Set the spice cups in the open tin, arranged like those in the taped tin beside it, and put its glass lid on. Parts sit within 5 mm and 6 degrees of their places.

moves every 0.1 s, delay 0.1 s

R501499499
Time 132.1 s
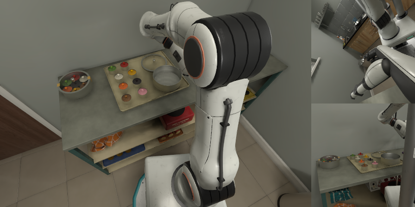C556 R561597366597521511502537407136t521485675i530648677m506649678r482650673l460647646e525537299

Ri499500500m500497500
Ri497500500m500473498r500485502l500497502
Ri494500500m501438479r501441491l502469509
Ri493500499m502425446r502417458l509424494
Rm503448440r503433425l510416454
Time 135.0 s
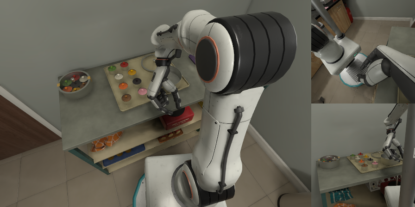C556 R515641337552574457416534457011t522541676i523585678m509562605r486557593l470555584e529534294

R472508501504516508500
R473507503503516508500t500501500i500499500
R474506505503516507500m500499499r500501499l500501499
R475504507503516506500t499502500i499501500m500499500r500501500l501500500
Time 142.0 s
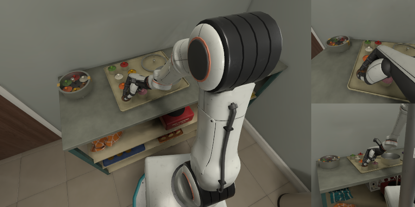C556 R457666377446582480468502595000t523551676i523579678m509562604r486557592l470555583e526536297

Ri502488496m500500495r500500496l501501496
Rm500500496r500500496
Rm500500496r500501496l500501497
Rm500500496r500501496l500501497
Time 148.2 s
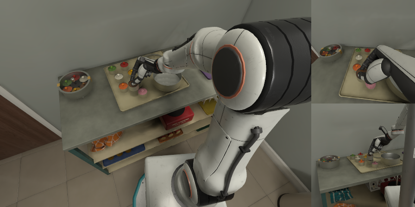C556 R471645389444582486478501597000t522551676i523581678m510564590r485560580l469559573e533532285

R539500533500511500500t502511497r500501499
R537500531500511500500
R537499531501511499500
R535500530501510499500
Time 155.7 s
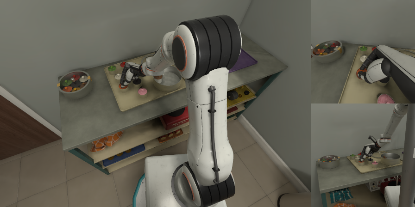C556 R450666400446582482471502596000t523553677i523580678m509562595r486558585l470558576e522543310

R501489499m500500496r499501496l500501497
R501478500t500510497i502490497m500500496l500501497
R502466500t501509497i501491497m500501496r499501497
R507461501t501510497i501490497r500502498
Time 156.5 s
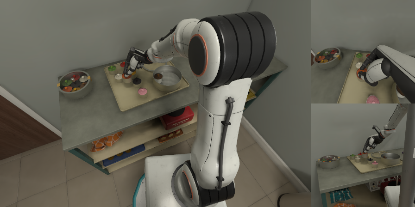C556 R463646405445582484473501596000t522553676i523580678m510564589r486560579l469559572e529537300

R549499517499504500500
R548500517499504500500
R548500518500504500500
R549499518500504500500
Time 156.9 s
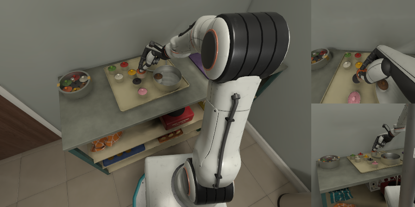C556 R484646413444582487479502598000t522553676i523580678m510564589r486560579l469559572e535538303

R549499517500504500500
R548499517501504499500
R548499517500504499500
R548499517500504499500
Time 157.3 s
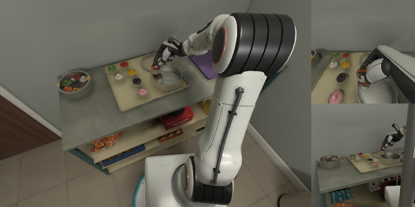C556 R503646420443582490485502599000t522553676i523580678m510564589r486560579l469559572e539540306

R546500516500504500500
R543502515500503500500
R537503513500502499500
R526502510501502499500
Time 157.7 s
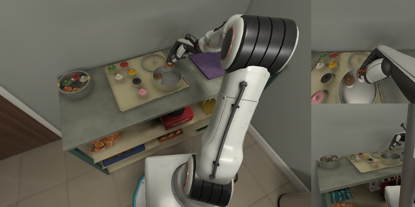C556 R524647428443582492489502599000t522553676i523580678m510564589r486560579l469559572e547544313

R514500505
hold
R500499499500500500500
hold
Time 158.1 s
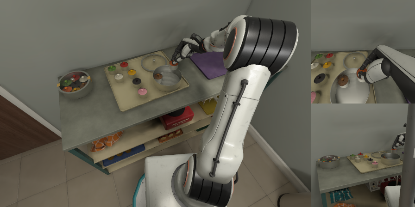C556 R527647430443582493490502600000t522553676i523580678m510564589r486560579l469559572e549545314

hold
R498504498
R496510497
R497516498t503512496
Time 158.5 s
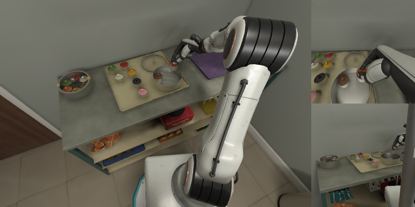C556 R527650429443582493490502600000t522553676i523580678m510564589r486560579l469559572e549546315

R499519498
R500520499
R500520499
R500519499
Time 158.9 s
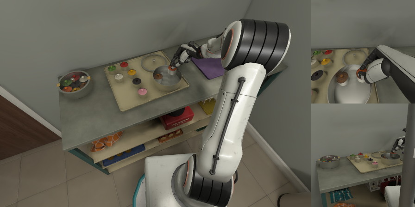C556 R526657429443582493490502599000t523553676i523580678m510564589r486560579l469559572e549548317

R500517499
R500512499
R500508499
R500504499
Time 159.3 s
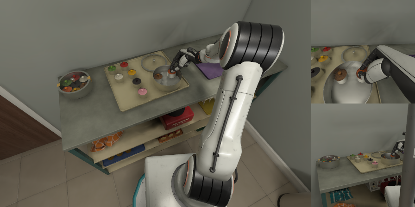C556 R526665429443582493490502599000t523553676i523580678m510564589r486560579l469559572e550551321

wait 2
Rt501506498i501494498
Rt499500500i500499500
Rt500499500i500501500
Rt500499500i500502500
Rt500498500i500502500
Rt500497500i499503500
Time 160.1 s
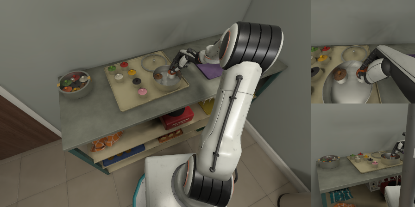C556 R526665429443582493490502600001t523551676i523582678m510564589r486560579l469559572e550551321

Ri499503500
Ri499503500
R500494499
R500483499i499503500
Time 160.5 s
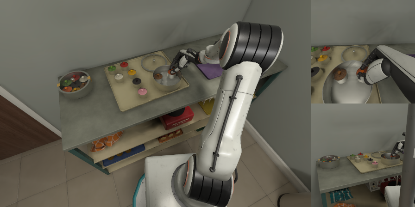C556 R526664429443582493490502600004t523548676i522585678m510564589r486560579l469559572e550551321

R496471500t499499500i500501500m500498504r500499502l500499502
R488465501m499499506r500499505l501496504
R475469504500499500500t499499500m500497508r500496507l501497507
R462481506500498500500m499500509r500498508l501499504
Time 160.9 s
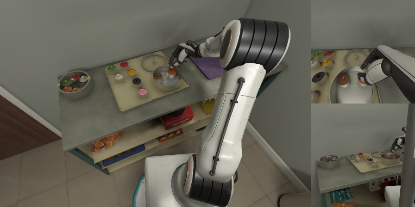C556 R522653430443582493491502600005t523548676i522586678m509562594r486559583l469556576e548547317

R455492507t499500500l501500503
R453497507500498500500m499502505r500501505l500500502
R453498507m500500503r500500503l500500502
R453499507501498500500m500500503r500500503l500500502
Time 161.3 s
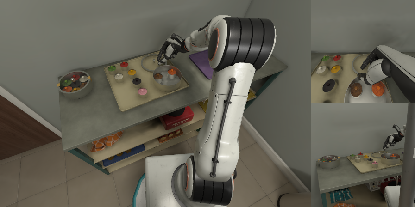C556 R500650434444582491487502599005t522548676i522586678m509562603r486557591l469556581e539546317

R454499506m500500502r500500502l501500502
R455499507500499501500l501500503
R460498506m500500501
R467499505501499501500
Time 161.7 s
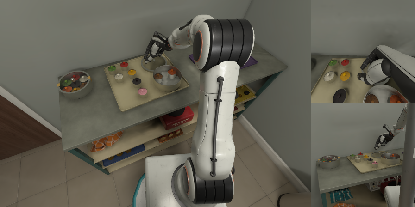C556 R481650437444582489485503599005t522548676i522586678m509562605r486557593l470556584e533549320

R479498503
R491498501
hold
hold
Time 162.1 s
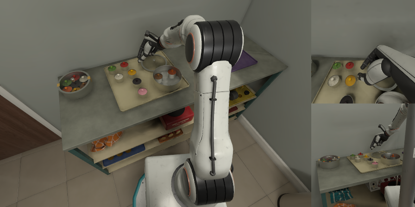C556 R475650438444582489484502599005t522548676i522586678m509562605r486557593l470556584e530550321

hold
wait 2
R502499499
hold
hold
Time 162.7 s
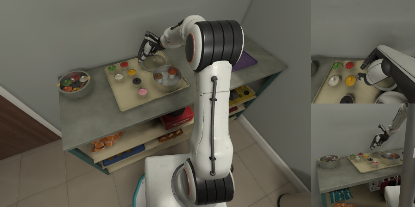C556 R475650438443582490484502599005t522548676i522586678m509562605r486557593l470556584e531549321

hold
R492505494
R483511489
R477516485
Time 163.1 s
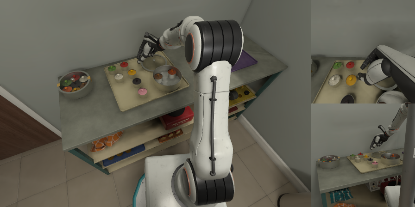C556 R471652435443582489484502599005t522548676i522586678m509562605r486557593l470556584e529549321

R476519484
R479523486
R486524490
R493520495
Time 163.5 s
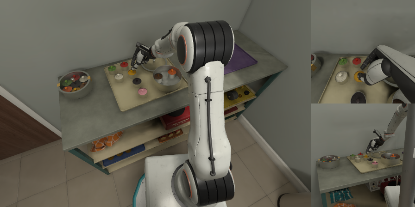C556 R463662430444582489484502599005t522548676i522586678m509562605r486557593l470556584e525551322

R497512498
R499505498
hold
R501499499
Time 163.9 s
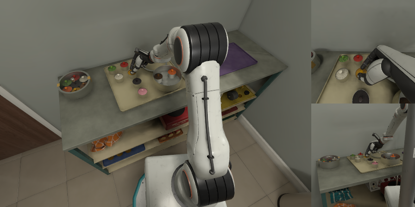C556 R462666429443582490484502599005t522548676i522586678m509562605r486557593l470556584e524552323

Rt500502500i500499500
Rt500504500i500497500
hold
Rt499504500i500496500
Rt499499500i500496500
Rt500502499i500499499
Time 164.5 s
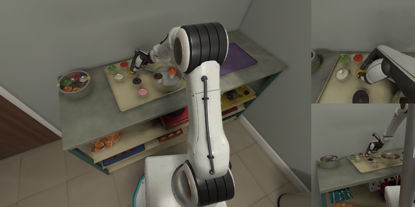C556 R462666429443582490484502599000t522551677i522583678m509562605r486557593l470556584e524552323

Rt500507498i501495498m500500497r500500498l500500498
Rt501510497i501494497m500499495r500500496l501500496
Rt500505499i500497499m500500495r500500496
Rm500500495r500500496l501501496
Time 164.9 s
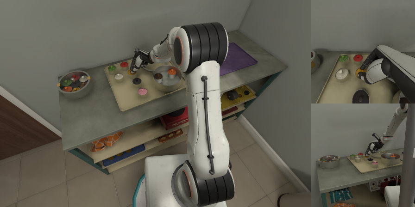C556 R462666429443582490484502599000t522552676i523582677m509562601r486557590l470556581e524552323

Rm500500495r500500496l500501497
Ri501496499m500500496r499500496l500501497
Rm500500496r499501496l500501497
R501497499
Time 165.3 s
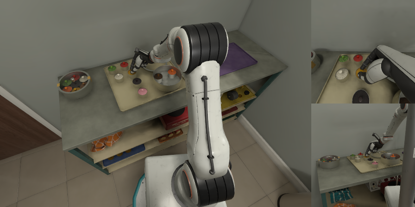C556 R462666429443582490484502599000t522552676i523583678m509562596r486557585l470557577e524552323

R501489499m500501497r500502498l500501498
R501478499
R503465499t500505499i500495499r500502498
R508458499500501500500m500500499
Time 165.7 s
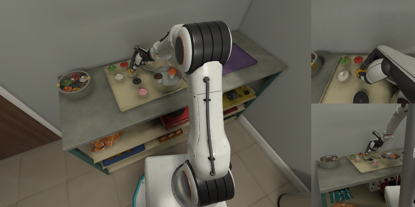C556 R462657429443582490484502599000t522552676i523582678m509563593r486559583l469558575e525549319

R523464499500503500500t501506498i501494498m500500498l501500499
R538474499500505500500t501507498i501492498m500500498r500501498l500501499
R549486499500508500500t501509497i501491497m500501498l500501498
R553494499499509500500t501510497i501491497m500501498r499501498
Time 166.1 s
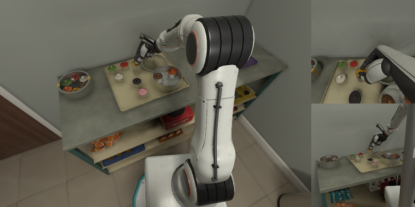C556 R477646430443582495493501600000t522552676i523582678m509564591r486561581l469559573e531542311

R553500499499509500500t502511496i502490496
R553501500500509500500
R551501499500509499500
R549502499500508499500t501511497
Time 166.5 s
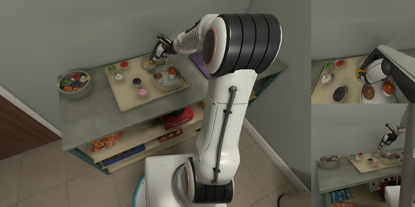C556 R499646430442582503507502600000t522552676i523582677m509564590r485561580l469559572e537540307

R541503499500505499500
R530504499500503500500
R516502499499502500500
hold
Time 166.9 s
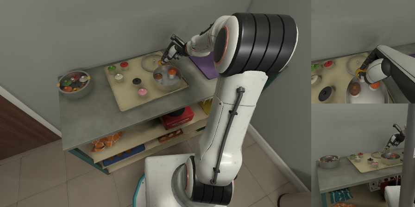C556 R512647430442581506513502599000t522552676i523582677m509564590r485561580l469559572e540540306

R500498499500500499500
hold
R500500499
R500505499
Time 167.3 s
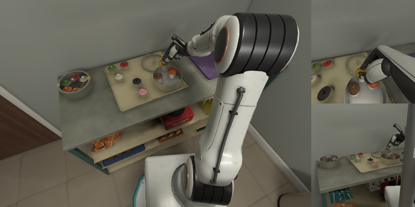C556 R513647430443582506513502599000t522552676i523582677m509564590r485561580l469559572e540540306

R501511498
R501516498
R501519499
R500520499
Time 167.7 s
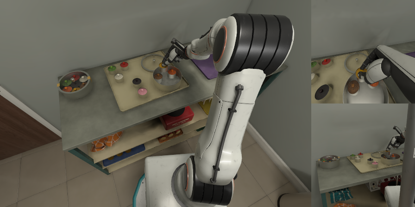C556 R513654430443582506513502599000t522552676i523582677m509564590r485561580l469559572e541542310

R500519499
R500518499
R500517499
R500513499
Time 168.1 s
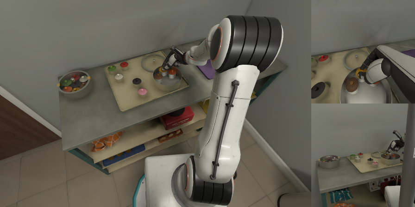C556 R513663430443582506513502599000t522552676i523582677m509564590r485561580l469559572e541544314

R501508499
R501503499
hold
hold
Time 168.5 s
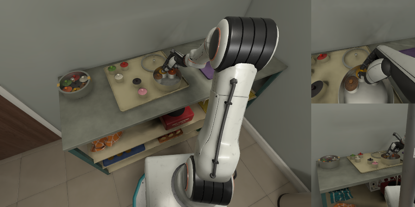C556 R513665430443582506513502599001t523552676i523582678m509564590r485561580l469559572e541545316

R500501499t501505499i501495499
Rt499500500i500499500
Rt500499500i500501500
Rt499499500i499502500
hold
Rt499499500
R499493499
R499481499
R493469502500499501500
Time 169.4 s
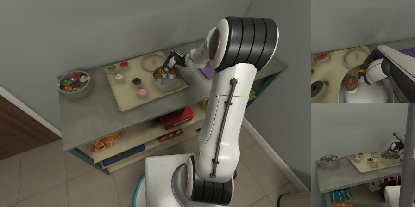C556 R513663430443582506513502599003t522550676i523584678m509564590r485561580l469559572e541544313

R482465506500497502500t499498500m500501504r500498505l500500503
R469472512500494503500m500498509r501498505l499499505
R458486517500491504500t500498500i500501500m500499506r501496506l500498505
R452496520500489506500t500499500m499498509r500498507l502497507
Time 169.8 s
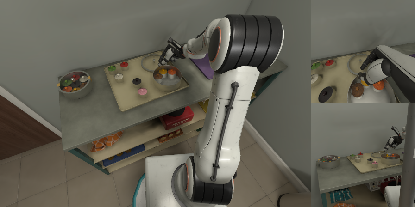C556 R505651433440580503509502600004t522549676i522584678m509564594r486559584l468559575e539543312

R451500520500489507500t500499500m499499507r500499506
R451499520501489507500m500498506r500501505l502498504
R451499520501490507500m500500503r500500503l500500502
R456499518501492506500l500500502
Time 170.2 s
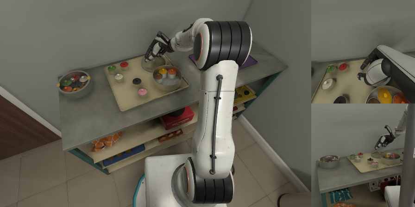C556 R481651442434575491489503599004t522548676i523585678m509561604r486557592l470555583e533555327

R464499514501495505500r500500501
R476499509501497503500
R490499504
hold
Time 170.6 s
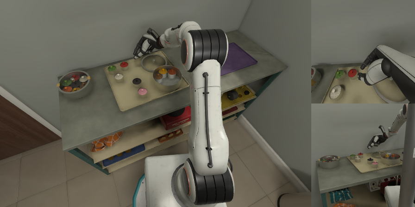C556 R467651447432572485481502598005t522548676i523585678m509562605r486557593l470555584e530561332

hold
R501499499500501501500
R494502500
R483506500
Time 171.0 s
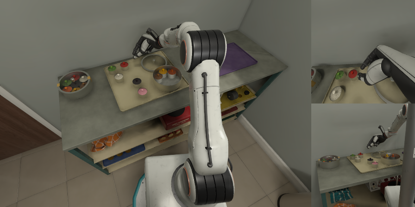C556 R466651448431571486482502598005t522548676i523585678m509562605r486557593l470555584e529561333

R472512500
R465516500
R466519500
R473523500
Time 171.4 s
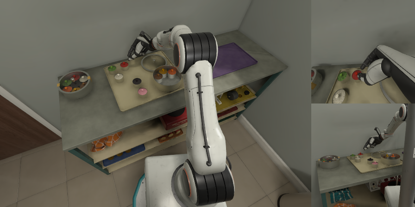C556 R456656448431571485481502598005t522548676i523585678m509562605r486557593l470555584e525564335

R482523500
R491518500
R497510499
R500504499
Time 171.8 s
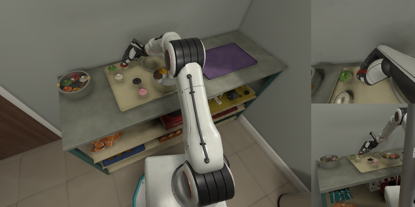C556 R447666448431571485481502598005t522548676i523585678m509562605r486557593l470555584e520570338

hold
hold
Rt499504500i500496500
R501500499
Rt499504500i500496500
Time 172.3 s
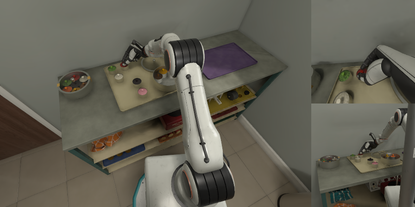C556 R446667449431571486482502598002t523549677i523583678m509562605r486557593l470555584e520571338

Rt498498500i500496500
Rt499502499i500498499
Rt499508498i501494498m500500497r500501497l501500498
Rt500513496i502491496m500500495r500500496l501501496
Rt500513496i502490496r500500496
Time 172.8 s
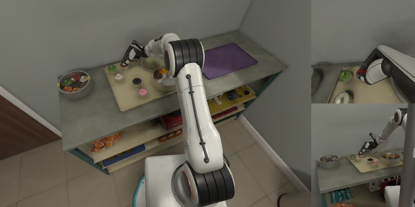C556 R446667449431571486482502598000t523551676i523581678m509562603r486558592l470556583e520571338

Rm500500495r500500496l501501496
Rt499511497i501489497m500500496r499500496l501501497
Rm500500496r499501496l500501497
Rm500500496r500501496l500500497
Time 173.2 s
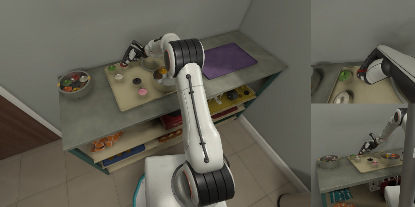C556 R446667448431571486482502598000t523552676i523580678m509562597r486557586l470557578e520571338

Rm500500496r500501496l500501497
R501495499m500500496r500501496l500501497
R501486499m500500496l500501497
R501473499t501509497i502491497m500501496r499502498l500501498
